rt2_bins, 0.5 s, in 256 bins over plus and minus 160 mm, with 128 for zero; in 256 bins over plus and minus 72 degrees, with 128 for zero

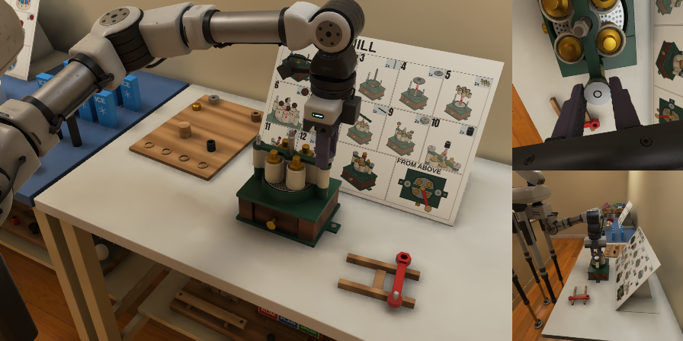R 578 -420 156, 0 0 -100, 99 -12 0, 27. Base. Camera -114 -543 645, 75 27 -60, 33 -95 -1

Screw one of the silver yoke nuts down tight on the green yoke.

0 128 128 128 128 128 24 255 128 128 128
